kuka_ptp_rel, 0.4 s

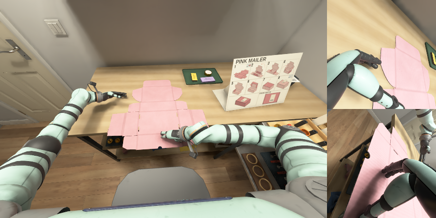R joints 41 51 -70 131 47 -64 34, 317 -61 12, 17 -3 -99, 33 94 2, 81, tips 13 -11 103, 18 89 104, 3 89 106. L joints 40 38 -22 55 126 -70 58, 591 216 66, -9 -99 -13, -79 -1 61, 81, tips 13 11 103, 18 -90 104, 4 -90 105. Torso joints 295. Base. Head -4 49. Camera 108 -4 565, 59 -4 -81, -6 -100 1

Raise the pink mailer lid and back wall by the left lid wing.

R: PTP_REL {A1 -1.61, A2 -0.88, A3 -0.71, A4 -2.19, A5 -2.36, A6 2.06, A7 -1.49}
L: PTP_REL {A1 1.48, A2 -4.95, A3 -1.34, A4 -2.44, A5 -3.00, A6 4.19, A7 -1.12}
